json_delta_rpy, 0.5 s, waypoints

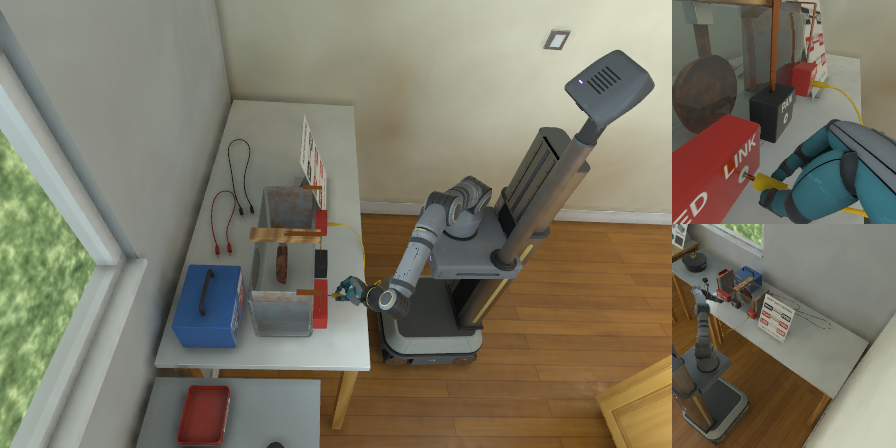R 520 313 899, 64 -1 -77, -1 -100 0, 3, tips 13 28 104, 13 50 105, 5 38 53. Base. Camera 622 895 1906, -8 -65 -76, -100 5 7

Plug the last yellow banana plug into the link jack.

{"arm": {"position": {"x": 15.9, "y": -1.0, "z": 0.3}, "rotation": {"roll": 0.0, "pitch": -0.1, "yaw": -0.1}, "grip": 0.00, "thumb": {"thumb_x": 3.9, "thumb_y": 29.8, "thumb_z": -14.9}, "index": {"index_x": 6.4, "index_y": -30.1, "index_z": -16.1}, "middle": {"middle_x": 0.0, "middle_y": 0.1, "middle_z": 0.0}}}
